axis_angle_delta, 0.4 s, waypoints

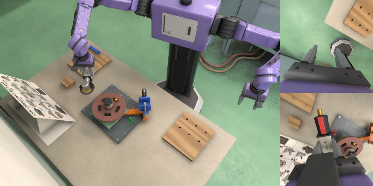R 549 -345 1029, 0 0 -100, -36 93 0, 36. L 401 450 1022, 0 0 -100, 1 -100 0, 59. Base. Camera 1121 276 1965, -50 -28 -82, -43 90 -4

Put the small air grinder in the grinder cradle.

right position: 0.0 12.4 5.4; rotation: 0.00 -0.01 -1.00 31.9; gripper: 2.6
left position: -0.1 0.1 0.0; rotation: -0.04 0.24 0.97 0.4
base: 0.0 0.0 0.0
